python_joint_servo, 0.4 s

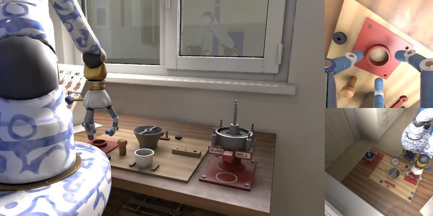R joints -46 39 -28 112 30 37 -3, 454 171 63, 0 0 -100, 100 4 0, 64, tips 0 -41 147, 35 20 147, -35 20 147. Torso joints 529. Camera -244 -387 352, 89 41 -23, 42 -91 0
arm.servo_j([-0.807, 0.672, -0.497, 1.952, 0.516, 0.647, -0.061])
arm.gripper.move(0.064)
arm.move_thumb(0.000, -0.041, 0.147)
arm.move_index(0.035, 0.020, 0.147)
arm.move_middle(-0.035, 0.020, 0.147)
torso.move(0.529)

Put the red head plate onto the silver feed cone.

arm.servo_j([-0.769, 0.732, -0.446, 1.952, 0.554, 0.581, -0.092])
arm.gripper.move(0.065)
arm.move_thumb(0.000, -0.041, 0.146)
